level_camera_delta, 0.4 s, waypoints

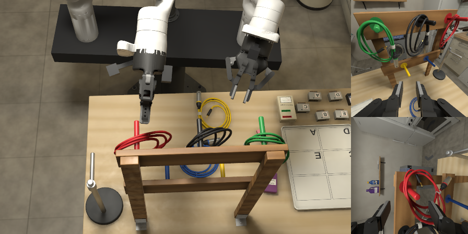R -51 901 456, -7 41 -91, -6 91 41, 73. L 191 991 574, -30 53 -80, -93 0 36, 26. Camera 2215, 2 89 45, 100 -2 0

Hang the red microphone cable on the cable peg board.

R487500553500500500500 L500500500
